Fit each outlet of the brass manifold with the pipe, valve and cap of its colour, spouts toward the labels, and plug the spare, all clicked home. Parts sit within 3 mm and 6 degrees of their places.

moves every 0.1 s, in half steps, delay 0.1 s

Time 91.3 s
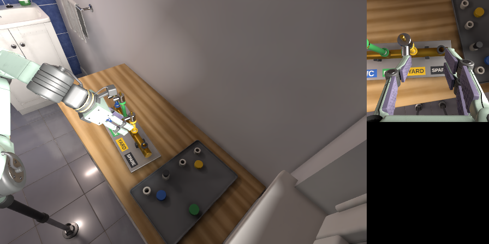C549 R462623347545585528553500415056e359593376

R564536420497516501500
R562544426500516500500e614506519
R561554428499516502500e618520519
R557562430497516501500e605512505
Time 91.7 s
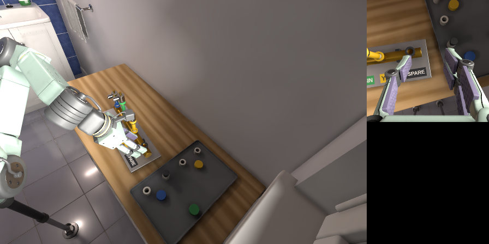C549 R475630330546586523544501410056e383587379

R554560433498516499500
R554560433498514499500e597508490
R552556437499510502500e608536494
R550550440500508500500e606544488
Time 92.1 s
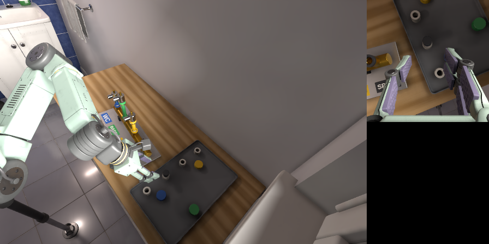C549 R488643315547586517533500406056e405589378

R540536451498506499500e576522482
R529522465
R516512481500502500500
hold
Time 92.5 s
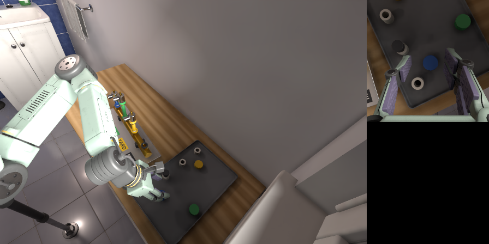C549 R497652304547587514529500404056e424594375

hold
hold
R500518500
R500536500
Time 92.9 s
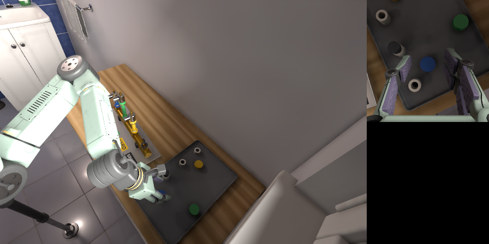C549 R497652304547587514529500404056e425594374

R498546499
R498546499
R498538499
R500526500
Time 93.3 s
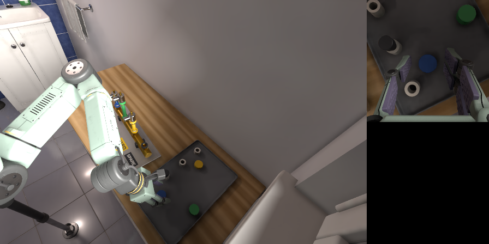C549 R497661304547587514529500404056e426598375

R500514500
hold
hold
R500498500500500500460
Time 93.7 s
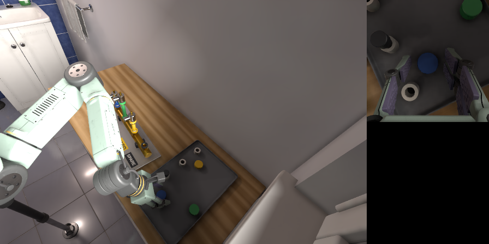C549 R497665304548587514529500404056e427600375

R500500500500500500460
R500500500500500500460
R500500500500500500460
R500500500500500500460
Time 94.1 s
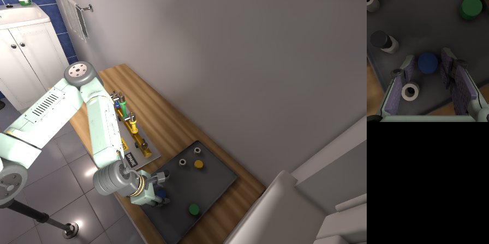C549 R497665304548587514529500404040e427600375

R500500500500500500464
hold
hold
hold
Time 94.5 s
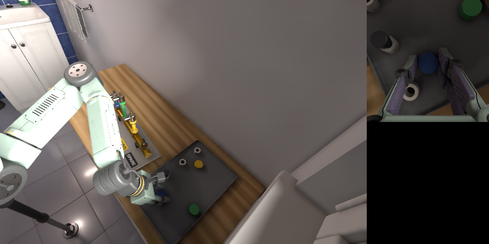C549 R497665304548587514529500404035e427600375

hold
hold
hold
R500476500
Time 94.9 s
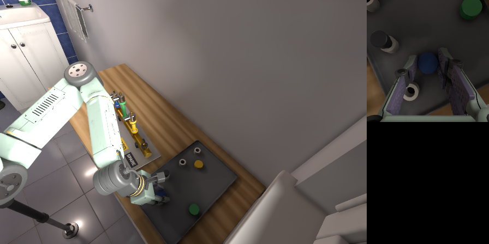C549 R497665304548587514529500404035e427600375

R498450504501498498500
R485434517501494498500
R470428534500492500500
R453434553500488500500
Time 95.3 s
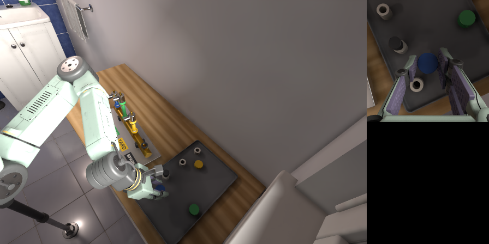C549 R495654306548586516531500405035e424596375

R443444565500484500500
R438448570500482500500
R438450570499482502500
R438450570501482503500
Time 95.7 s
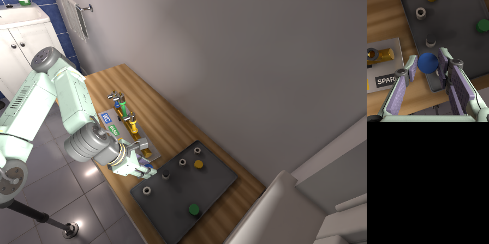C549 R483641320546586520542499409035e404592380

R436450573502480501500
R437454572500480500500
R434456574500482500500e403524496
R434458574501482503500e409526495
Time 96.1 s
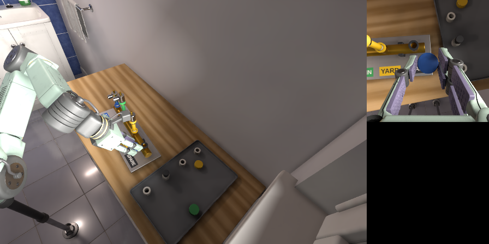C549 R469630335543586526554499416035e381594381

R433460576501480503500
R435464577500480500500e402510473
R431468580500480500500e390500461
R429472579502482501500e403510461
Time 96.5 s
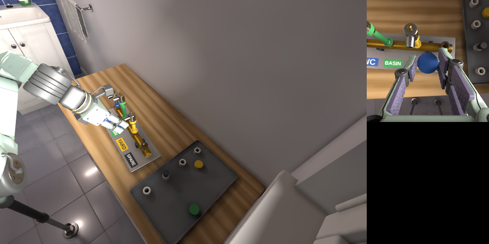C549 R456623349539587531564499423035e361599378

R432476578502482501500e411508455
R432478578499482502500e412500447
R429478579500482500500
R433482580502482501500e441518462
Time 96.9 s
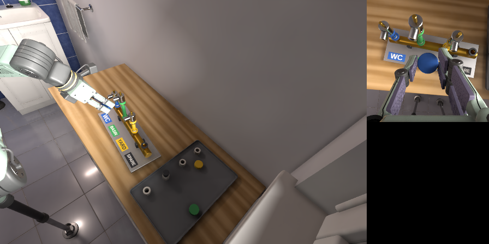C549 R439617368534587536574499433035e340600368

R443490583502482501500e446498455
R466510586500484500500e465494467
R493526581500488500500
R514534565502494501500
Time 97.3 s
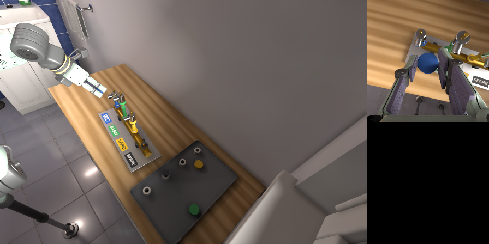C549 R429617386529587540582499443035e329601359

R521530544
R515516519
hold
hold
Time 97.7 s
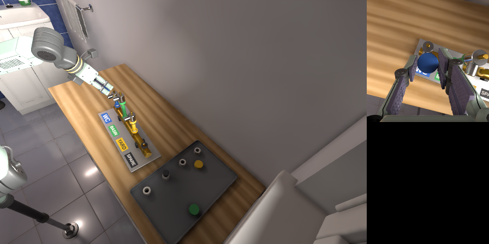C549 R432621394528587541583500444035e331603362

hold
R513502515
R522502531
R525506535
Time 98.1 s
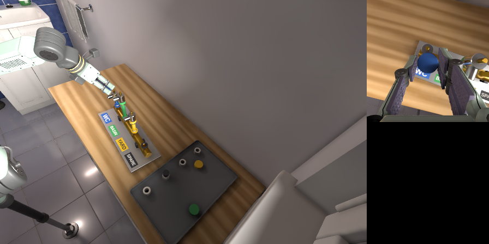C549 R433622396528587541583500444035e332603363

R522506531500498500500
R513508520
R507512508
R501514503
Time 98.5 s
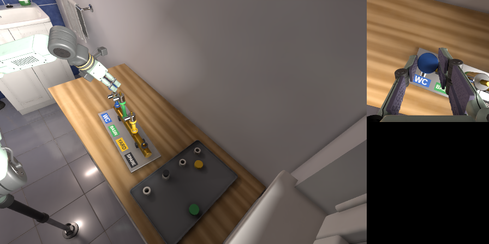C549 R437623402528587541583500445035e337603366

R500512500
R500512500
R500514500
R500518500
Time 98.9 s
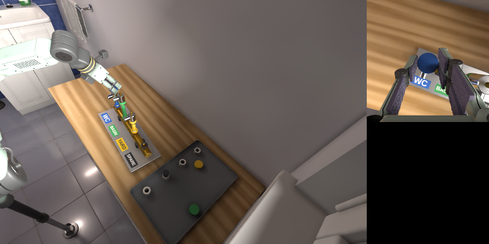C549 R437626402528587541583500445035e336604366

R501524498
hold
R501506498
hold
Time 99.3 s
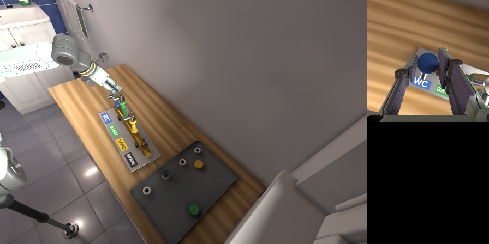C549 R437628402528587542583500445035e336606366

hold
R500514500
R500520500
R502526501496502503500
R502532501
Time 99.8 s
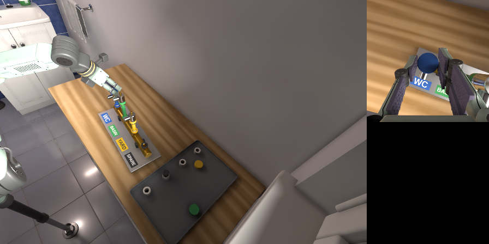C549 R437629402528586542583500445035e335606366

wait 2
R502532501494500504500
hold
R502530501
R503522499
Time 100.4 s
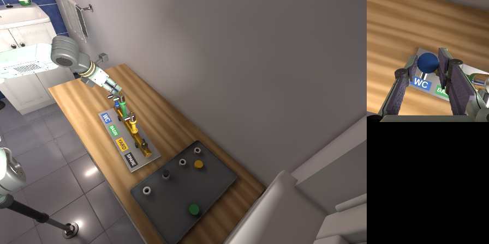C549 R437629402529586543583500444035e335606366

R503510499496500503500
R502502501
R502498501
R501496498
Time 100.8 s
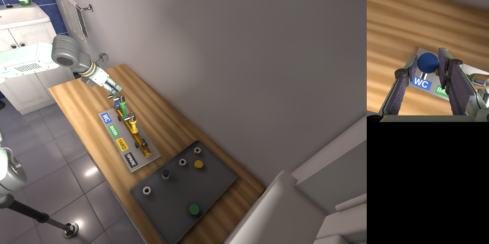C549 R437629402528586542583500444035e336606366

R501496498
hold
hold
R501496498501500498521
hold
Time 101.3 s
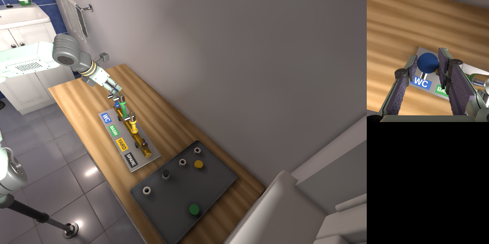C549 R437629402527587541583500444035e336605366

hold
hold
hold
hold
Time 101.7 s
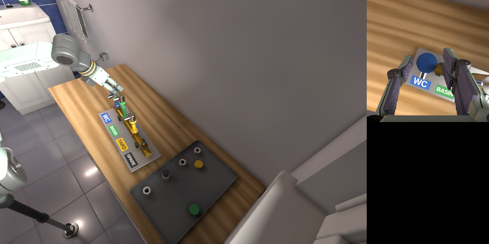C549 R438628402528586542583500444055e336605366

hold
hold
R490480488
R484458474
R479442461
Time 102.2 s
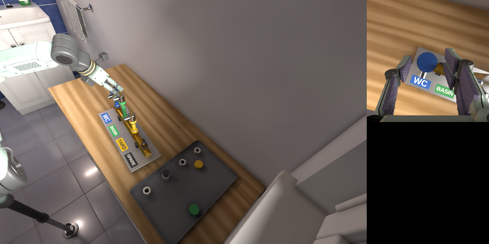C549 R437628402528587541583500444056e335605366

R485436454499502502500
R511440447497506501500
R541448440497508501500
R567468442499510502500
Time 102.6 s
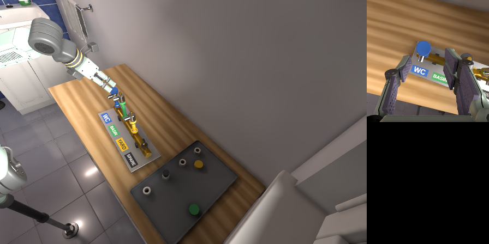C549 R435613391529587541582500443056e335597363

R585482446499512502500
R592492450497512501500
R596496452497514501500
R596500452497514501500e590474530
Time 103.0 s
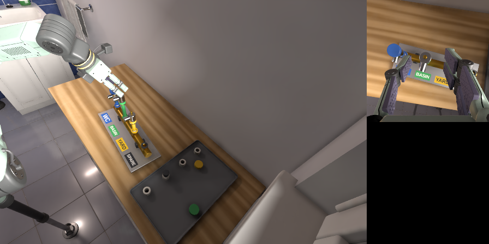C549 R452608379531588537577500436056e349587368

R594504451498514499500e604500538
R594508451500514500500e606506535
R596512452500512500500e601496521
R593514453498512499500e606512521
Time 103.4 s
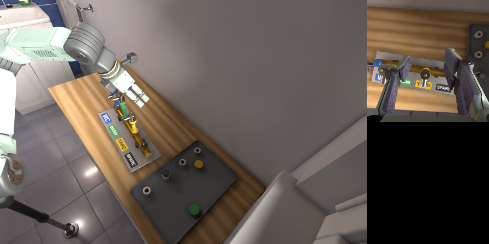C549 R473609369533588533570500429056e371584375

R594520451498514499500e606518517
R590526454500514500500e594508504
R591528452500514500500
R590530454500514500500
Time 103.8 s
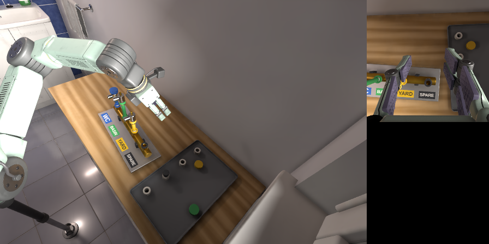C549 R493613359535589529563500422056e393585378

R592534454497512501500
R587536456497512501500
R581540458500512500500
R572552462501510498500
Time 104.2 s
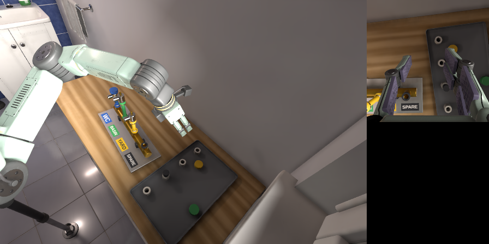C549 R512620348536590524556500417056e413586375

R563564469499508497500
R550574476498506499500
R540576482500504500500
R535578484500504500500
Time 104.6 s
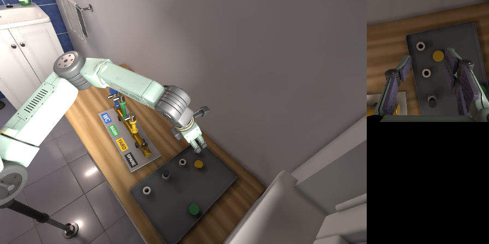C549 R525631342538590522551500414056e426591372

R530576484
R525566486499502497500
R519546489
R509524496500502500500
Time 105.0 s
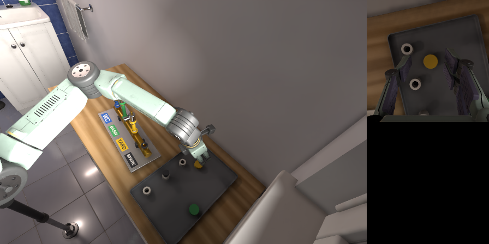C549 R533649337538590521549500413056e433598371

hold
hold
hold
R500518500e500516504
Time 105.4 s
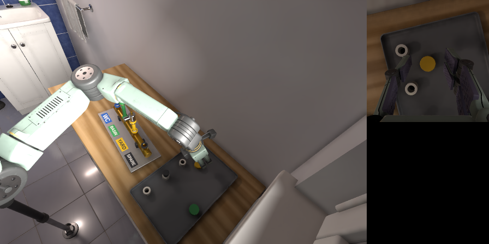C549 R535652337538590521548500412056e434600371

R498536499
R498548499
R498546499
R499538497
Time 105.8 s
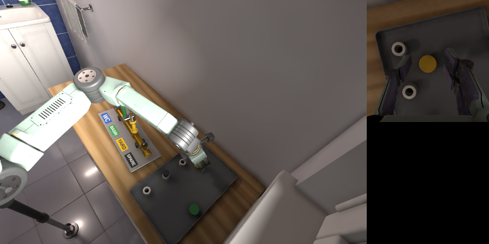C549 R534657337538590521548500412056e434603372

R501524498
R500514500
hold
hold
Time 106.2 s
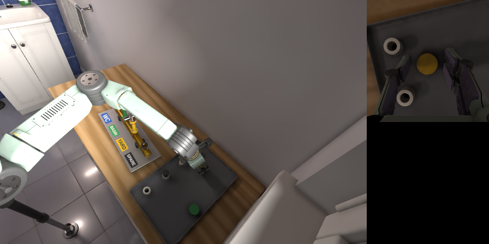C549 R534665336538590521548500412056e435606372

R500498500500500500460
R500498500500500500460
R500500500500500500460
R500500500500500500460
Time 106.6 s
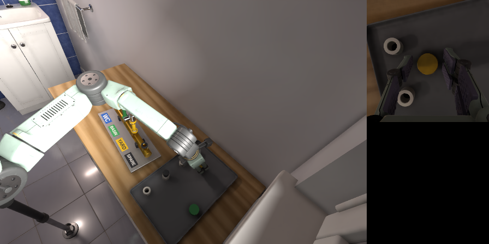C549 R534665337538590521548500412048e435606372

R500500500500500500460
R500500500500500500464
hold
hold
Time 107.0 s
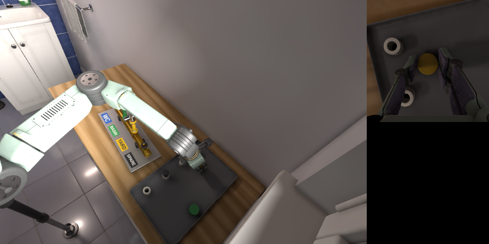C549 R534665337538590521548500412035e435606372

hold
hold
hold
hold
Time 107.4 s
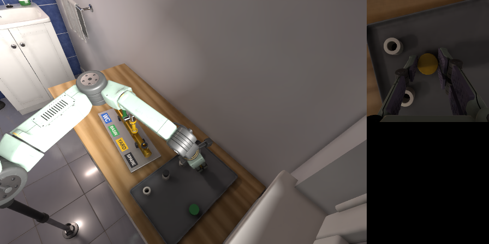C549 R534665337538590521548500412034e435606372

R500476500
R496450500500498500500
R481432506500496500500
R462426513500496500500
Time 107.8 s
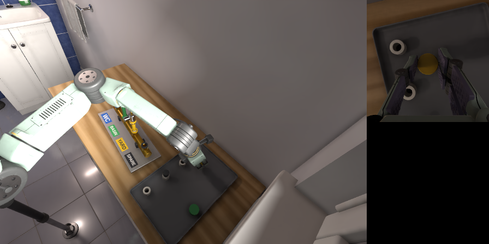C549 R533658337538590521549500413034e434604372

R442430518500494500500
R427436521500492500500
R421440523500492500500
R418440526499492502500
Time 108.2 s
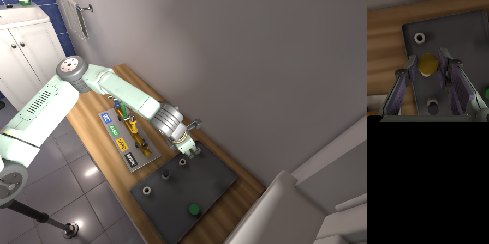C549 R522644340538589523552500415034e423595375

R418444526499492502500
R413446526499490502500
R412452528501490503500
R412456528501492503500
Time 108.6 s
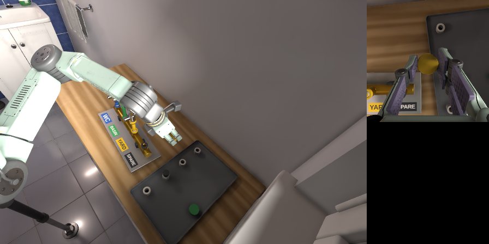C549 R502630346537590525558499419034e406590378

R407460529499492502500e414500506
R405464529499490502500e412506505
R404468530499490502500
R402470529499492502500
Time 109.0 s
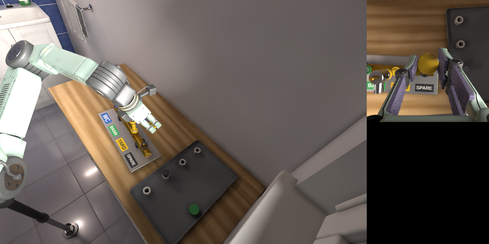C549 R482622352535590528563500423034e387589380

R402472529499492502500
R408476528499492502500
R426482523501492503500
R449490517
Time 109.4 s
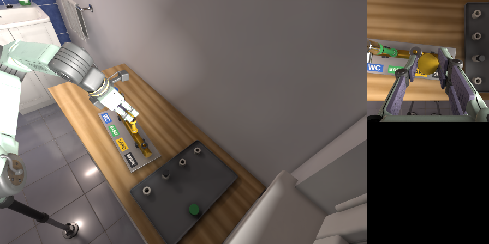C549 R462616358533590529568499426034e367592378

R473496509
R492498503500498500500
R500500500
hold
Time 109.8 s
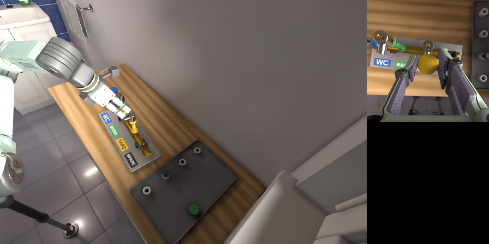C549 R457615360532590530569500428034e361593376

R504500502
R515502514
R527502527
R530504529
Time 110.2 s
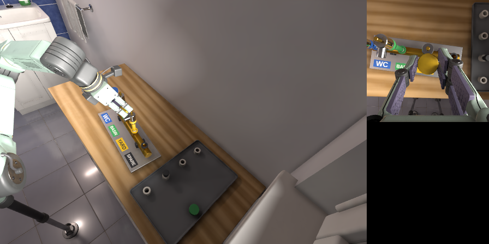C549 R459615362532590530569500428034e362593376

R528508525500502500500
R519510516
R507512508
R501512503
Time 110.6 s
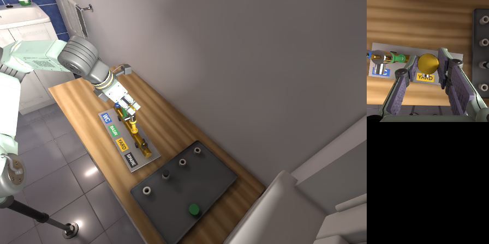C549 R464617366532590530569500427034e365593378

R500512500
R500514500
R500514500
R500516500e502516505
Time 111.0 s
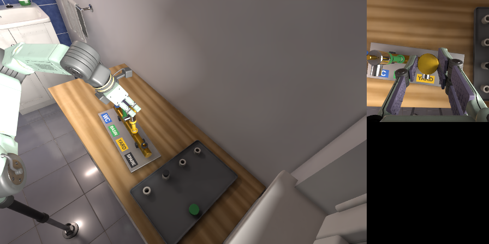C549 R464620367532590530569500427034e365595378

R500520500e500516504
hold
hold
R500506500
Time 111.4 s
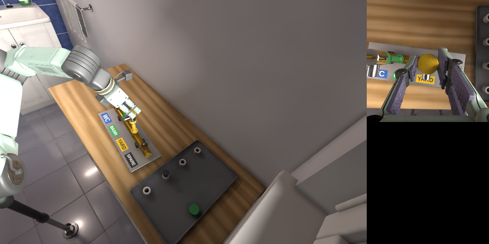C549 R464622366532590530568500427034e365597379

hold
R500508500
R502514501
R502520501497500501500
R502526501496500503500
R502532501
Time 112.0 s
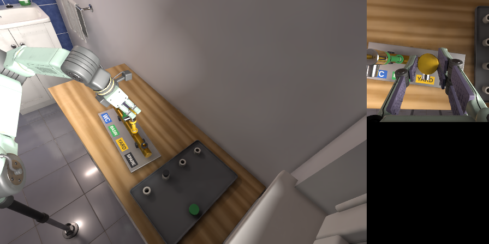C549 R464622366533590530569500427034e365597379

R502534501
hold
hold
R502520501
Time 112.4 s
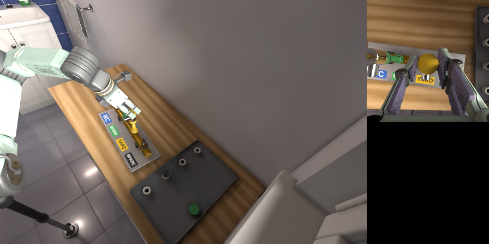C549 R464623366533589531569500427034e364597379

R502508501498500504500
R502502501499500502500
R502496501
R502494501
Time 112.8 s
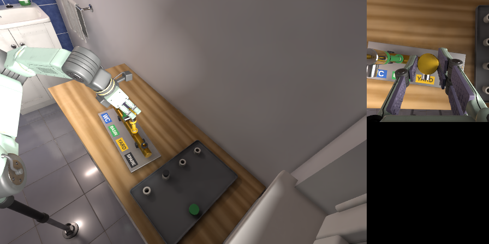C549 R464623366532590530569500427034e365597379

hold
hold
R500494500501500498522
hold
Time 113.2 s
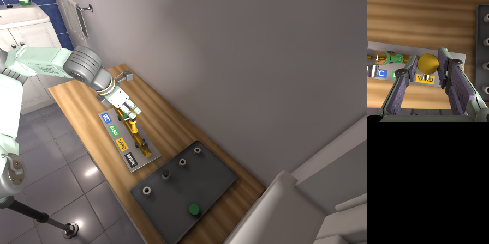C549 R464623367531590530569500427034e365597379

hold
hold
hold
hold
